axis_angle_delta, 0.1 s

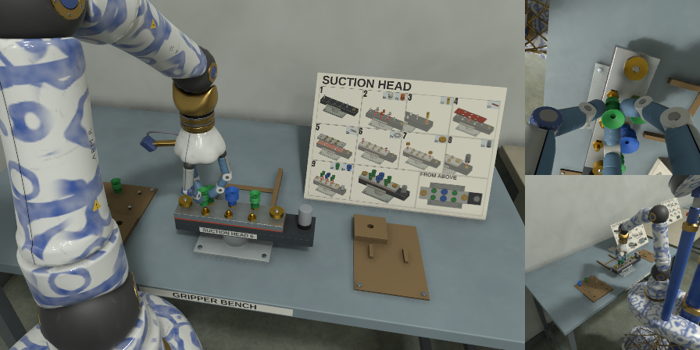R 386 -90 988, 0 1 -100, 91 -42 0, 17, tips 0 -17 146, 16 9 146, -14 8 146. Base. Camera -243 -196 1494, 81 -1 -59, 0 -100 1

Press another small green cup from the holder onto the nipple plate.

position: 0.0 0.0 -0.3; rotation: -0.98 0.18 0.01 0.2; gripper: 0.3; thumb: 0.0 1.1 -0.5; index: -1.5 -0.8 -0.8; middle: 1.5 -0.9 -0.8
base: 0.0 0.0 0.0
